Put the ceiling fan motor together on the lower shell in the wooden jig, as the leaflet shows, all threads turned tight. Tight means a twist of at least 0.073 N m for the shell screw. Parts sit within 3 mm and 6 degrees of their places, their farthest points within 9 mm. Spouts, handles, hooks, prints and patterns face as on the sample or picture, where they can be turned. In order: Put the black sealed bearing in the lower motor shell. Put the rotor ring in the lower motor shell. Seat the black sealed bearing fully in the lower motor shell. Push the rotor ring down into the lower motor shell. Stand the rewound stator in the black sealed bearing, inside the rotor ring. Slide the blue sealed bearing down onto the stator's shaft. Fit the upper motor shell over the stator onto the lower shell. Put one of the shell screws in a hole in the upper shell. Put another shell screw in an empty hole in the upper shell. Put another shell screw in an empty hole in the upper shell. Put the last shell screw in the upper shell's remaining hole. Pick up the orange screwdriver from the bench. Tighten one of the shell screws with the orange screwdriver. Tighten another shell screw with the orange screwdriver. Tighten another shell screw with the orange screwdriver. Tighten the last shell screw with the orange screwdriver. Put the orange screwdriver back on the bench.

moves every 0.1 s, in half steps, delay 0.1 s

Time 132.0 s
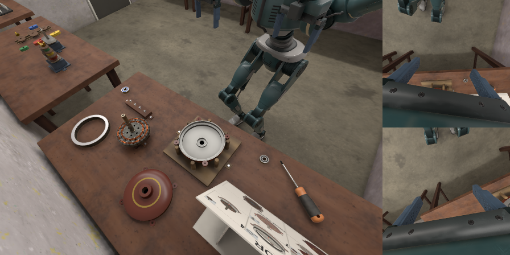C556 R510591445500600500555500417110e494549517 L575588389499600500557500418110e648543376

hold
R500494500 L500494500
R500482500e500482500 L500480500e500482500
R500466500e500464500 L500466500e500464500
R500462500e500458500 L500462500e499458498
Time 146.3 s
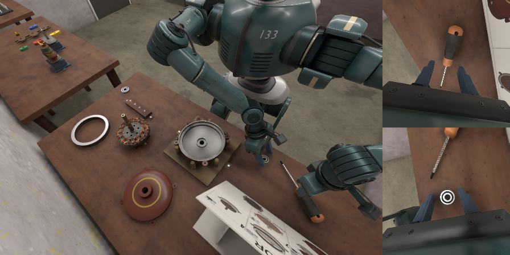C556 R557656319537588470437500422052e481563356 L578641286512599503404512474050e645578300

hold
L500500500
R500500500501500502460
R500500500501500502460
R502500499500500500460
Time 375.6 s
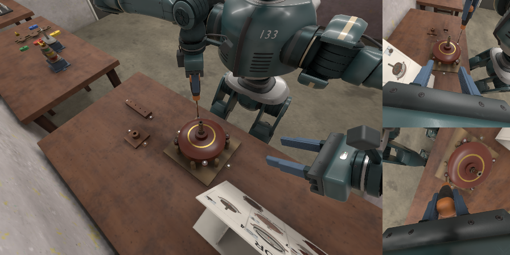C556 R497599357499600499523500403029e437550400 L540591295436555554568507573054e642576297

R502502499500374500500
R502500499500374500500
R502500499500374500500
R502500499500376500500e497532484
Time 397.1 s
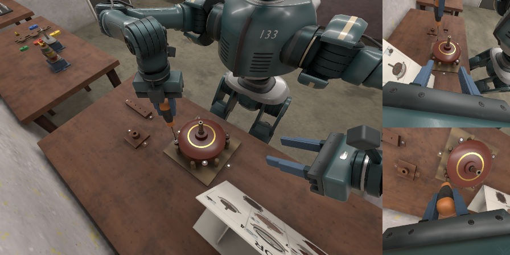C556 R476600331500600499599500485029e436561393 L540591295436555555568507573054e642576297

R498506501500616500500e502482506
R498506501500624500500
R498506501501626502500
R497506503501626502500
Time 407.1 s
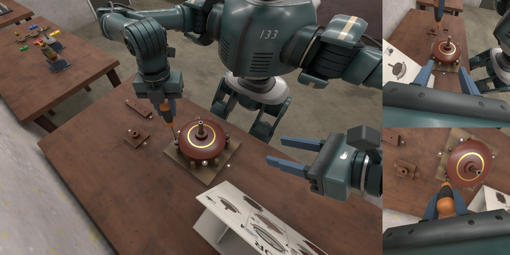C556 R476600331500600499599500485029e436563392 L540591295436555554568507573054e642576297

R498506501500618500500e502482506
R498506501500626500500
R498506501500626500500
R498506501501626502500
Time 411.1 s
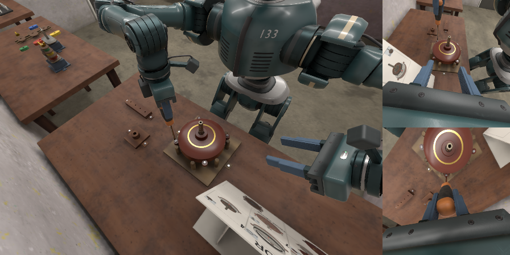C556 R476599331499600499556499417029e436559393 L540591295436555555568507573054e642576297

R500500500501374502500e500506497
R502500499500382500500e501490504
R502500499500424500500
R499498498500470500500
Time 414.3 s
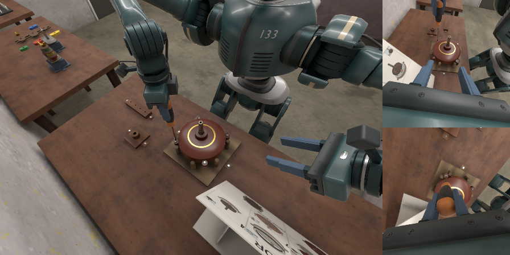C556 R477600331501600500508500600029e447534399 L540591295436555555568507573054e642576297

R501488502500422500500
R501494502500392500500
R500500500501378502500
R498500501501374502500e487526490
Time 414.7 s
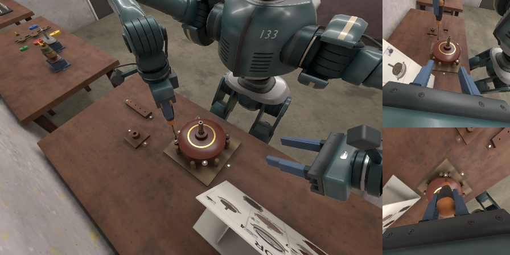C556 R477599332501600501443500582029e443539398 L540591295436555554568507573054e642576297

R500500503500376500500
R501498502502376499500
R500500500502376499500
R499500498500376500500e492522494
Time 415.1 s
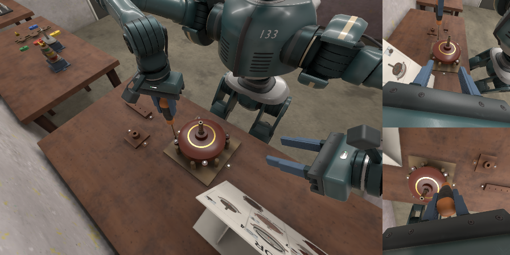C556 R476599332500600502400500507029e441545396 L540591295436555555568507573054e642576297

R498500501500374500500
R498500501500372500500
R500500500500376500500
R499500498500376500500
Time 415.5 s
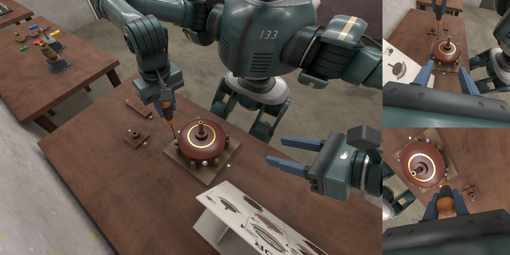C556 R476599332499600500440500420029e439550395 L540591295436555555568507573054e642576297

R500500500500374500500e493518495
R500500500503372500500
R500500497500376500500
R500502497500376500500
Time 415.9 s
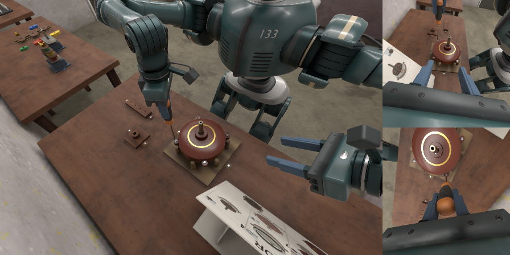C556 R476599332499600499526500403029e437555394 L540591295436555555568507573054e642576297

R500500500500376500500e494518499
R500500500500374500500
R502500499500374500500
R502500499500382500500
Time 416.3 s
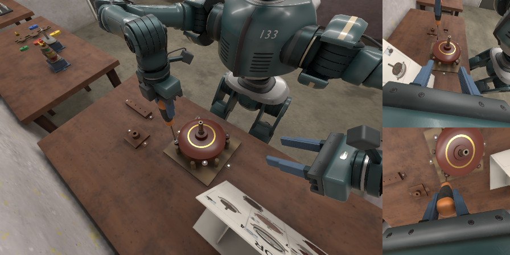C556 R476599331500600498586500450029e436559394 L540591295436555555568507573054e642576297

R502500499501424502500
R500498500501470502500
R500498500500494500500
hold
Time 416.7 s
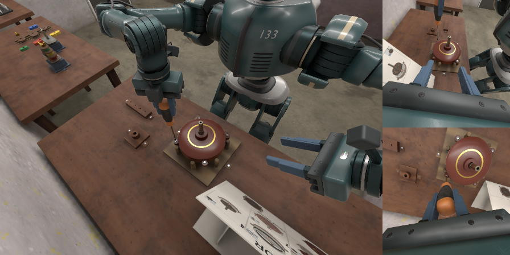C556 R476599331500600499598500482029e436561393 L540591295436555555568507573054e642576297

hold
R503510500500482500500
R503518500500474500500
R501514502500520500500e500496503
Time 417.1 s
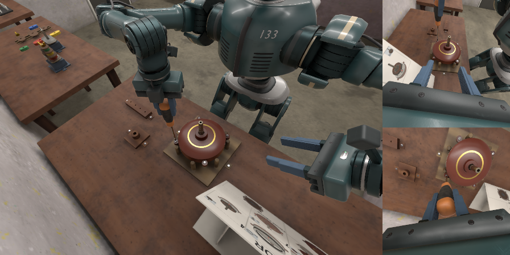C556 R476600331500600498600500492029e436562393 L540591295436555555568507573054e642576297

R500508500500582500500
R500508500500618500500
R497508500500624500500
R498508501500626500500
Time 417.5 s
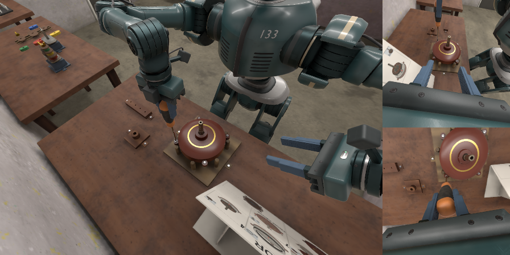C556 R476600331499600499563500423029e436559393 L540591295436555555568507573054e642576297

R497508503500628500500e504480505
R497508503500626500500e505476506
R497508503502626499500e505478506
R498508501503624500500e507480502
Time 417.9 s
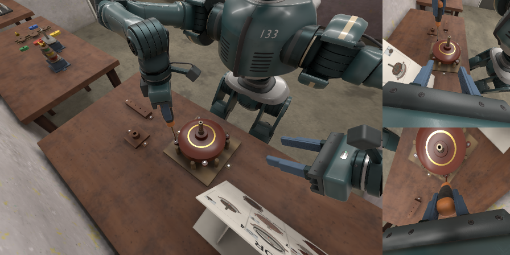C556 R476600332499600499492499400029e437555395 L540591295436555555568507573054e642576297

R500508503503628500500e508480501
R500508503503626500500e507480502
R500508503503628500500e508478504
R500508503503628500500
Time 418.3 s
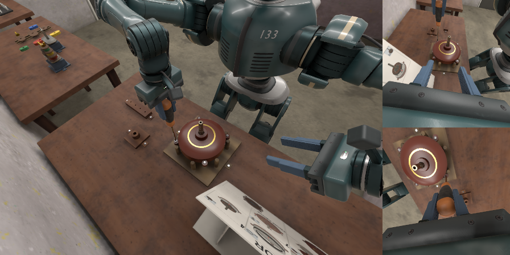C556 R476600332499600500417499444029e439550396 L540591295436555554568507573054e642576297

R500508503503626500500
R500508503503626500500
R500506503504626499500
R501506502503626497500e514472504
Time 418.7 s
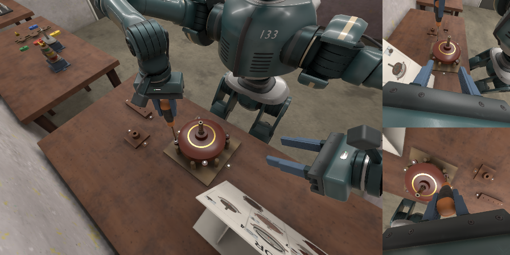C556 R477600332500600500408500539029e440546397 L540591295436555555568507573054e642576297

R501506502502626499500
R501506502502628499500
R501506502502626499500
R500506500502626499500
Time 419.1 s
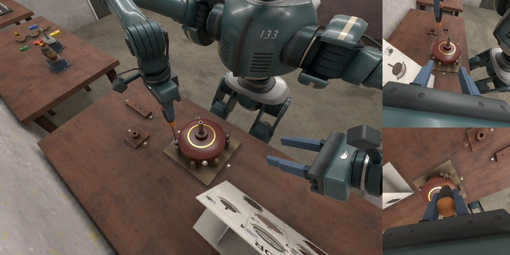C556 R477601332501600500462500592029e443540398 L540591295436555555568507573054e642576297

R500504500502612499500e517472505
R500498500502552499500
R501490502502482499500
R501488502502426499500
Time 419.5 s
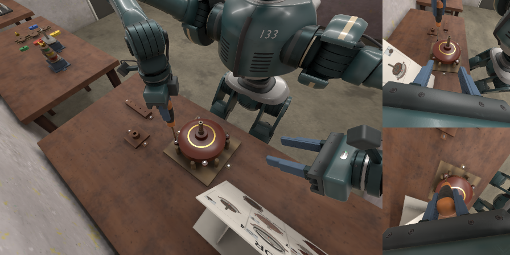C556 R477600332501600500499500600029e445537399 L540591295436555555568507573054e642576297

R501494502502394499500
R500500500500380500500
R500500500500374500500e488524494
R500498503500374500500
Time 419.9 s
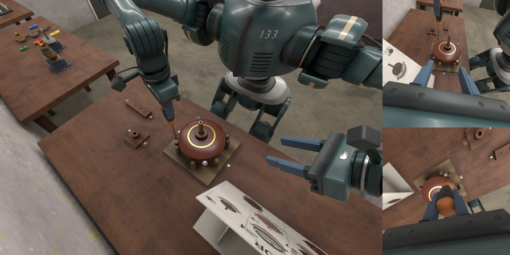C556 R477599332501600501427500568029e442542397 L540591295436555555568507573054e642576297

R498498501500374500500
R498500501500376500500
R500502500500374500500
R500500500500374500500e492520494
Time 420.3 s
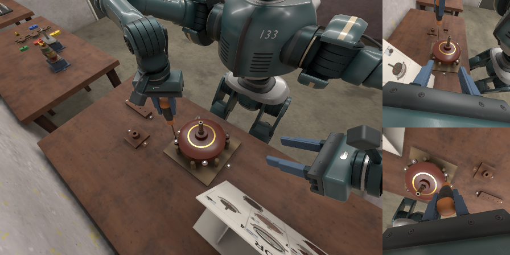C556 R477599332500600501401500485029e439548396 L540591295436555555568507573054e642576297

R500500500500376500500
R500500500500374500500
R499502498501376502500
R499500498501376502500
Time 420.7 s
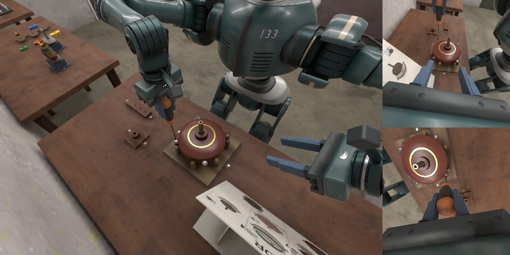C556 R476599332498600500450500414029e438553395 L540591295436555555568507573054e642576297

R500500500502374499500e496518495
R500500500502374499500
R500500500500374500500
R502500499500374500500
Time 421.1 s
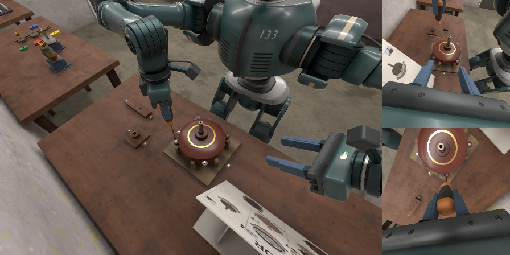C556 R476599332499600499536500407029e437557394 L540591295436555555568507573054e642576297

R502500499500374500500e498516494
R502500499500374500500
R502498499500382500500
R500500500500424500500
